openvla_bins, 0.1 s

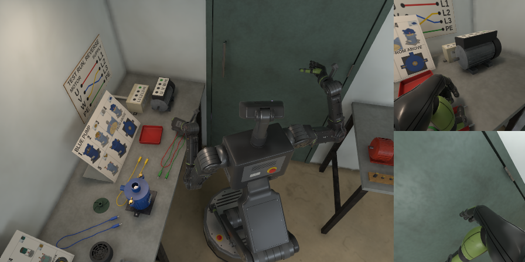R 586 -345 1569, -72 -42 56, 70 -45 56, 96, tips 15 -12 123, 21 106 124, 4 106 125, -13 107 122, -28 104 102. L -96 -43 1782, 10 11 99, 92 37 -14, 10, tips 17 -29 106, 18 -65 107, 6 -43 74, -10 -40 66, -21 -39 60. Base. Camera 2220, -3 -61 -80

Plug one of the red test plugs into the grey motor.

128 128 128 128 128 128 255 128 128 128 128 128 128 128 128 128 128 128 128 128 128 128 131 131 129 128 129 129 27 128 128 128 128 128 128 128 128 128 128 128 128 128 128 128 128 128 128
